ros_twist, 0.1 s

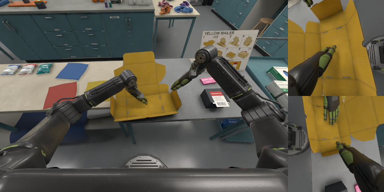R 472 -254 945, -32 -40 -86, 53 68 -51, 30, tips 55 104 74, 27 143 97, 5 153 102, -17 145 97, -40 123 85. L 446 66 844, -27 40 -87, -50 72 48, 29, tips 56 -104 74, 27 -143 97, 5 -154 102, -18 -145 97, -40 -123 85. Base. Head 0 54. Camera 97 -1 1428, 58 0 -81, 0 -100 0

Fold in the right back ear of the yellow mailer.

right_twist: {linear: {x: 0.000, y: 0.000, z: 0.000}, angular: {x: 0.00, y: 0.00, z: 0.00}}
right_gripper: {position: 0.030}
right_thumb: {thumb_x: 0.000, thumb_y: 0.000, thumb_z: 0.000}
right_index: {index_x: 0.000, index_y: 0.000, index_z: 0.000}
right_middle: {middle_x: 0.000, middle_y: 0.000, middle_z: 0.000}
right_ring: {ring_x: 0.000, ring_y: 0.000, ring_z: 0.000}
right_little: {little_x: 0.000, little_y: 0.000, little_z: 0.000}
left_twist: {linear: {x: 0.035, y: 0.047, z: -0.033}, angular: {x: -0.01, y: -0.03, z: -0.60}}
left_gripper: {position: 0.029}
left_thumb: {thumb_x: 0.000, thumb_y: 0.000, thumb_z: 0.000}
left_index: {index_x: 0.000, index_y: 0.000, index_z: 0.000}
left_middle: {middle_x: 0.000, middle_y: 0.000, middle_z: 0.000}
left_ring: {ring_x: 0.000, ring_y: 0.000, ring_z: 0.000}
left_little: {little_x: 0.000, little_y: 0.000, little_z: 0.000}
cmd_vel: {linear: {x: 0.000, y: 0.000}, angular: {z: 0.00}}
head: {pan: 0.00, tilt: 0.00}
